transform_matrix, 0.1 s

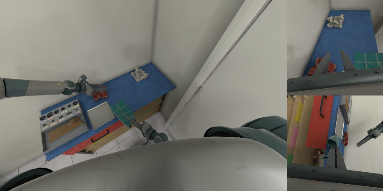R 372 25 849, 69 62 -37, 37 14 92, 3. L 670 204 938, 42 -56 -71, -79 -61 1, 40. Base. Head -12 58. Camera 121 -13 1608, 52 -11 -85, -21 -98 0
right matrix: -0.620 0.374 0.689 0.372 0.772 0.137 0.621 0.025 0.138 0.917 -0.373 0.849; gripper: 0.003
left matrix: 0.437 -0.795 0.421 0.670 -0.559 -0.607 -0.565 0.204 0.705 0.011 -0.709 0.938; gripper: 0.040
base: 0.000 0.000 0.000
head: -0.210 1.014

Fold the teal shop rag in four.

right matrix: -0.627 0.430 0.650 0.363 0.762 0.162 0.627 0.021 0.165 0.888 -0.429 0.862
left matrix: 0.437 -0.795 0.421 0.670 -0.559 -0.607 -0.565 0.204 0.705 0.011 -0.710 0.938
